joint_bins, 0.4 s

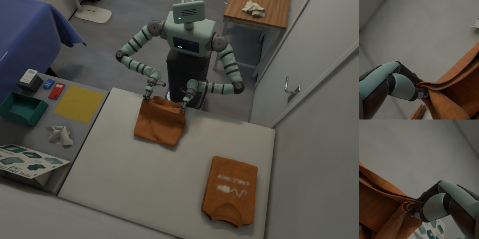R joints 64 53 -65 125 2 -100 121, 587 -123 120, 83 0 -55, 55 -1 83, 0, tips 13 30 105, 17 43 106, 2 42 105. L joints 67 55 -69 125 4 -100 124, 589 124 120, 83 -1 -56, -56 0 -83, 0, tips 13 -30 106, 18 -42 106, 6 -43 106. Torso joints 153. Base. Camera 1178 291 1315, -40 -13 -91, -32 95 1

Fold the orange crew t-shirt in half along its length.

148 133 155 135 198 121 104 0 128 128 128 128 128 128 128 128 128 149 135 151 134 193 127 106 0 128 128 128 128 128 128 128 128 128 128 128 128 128
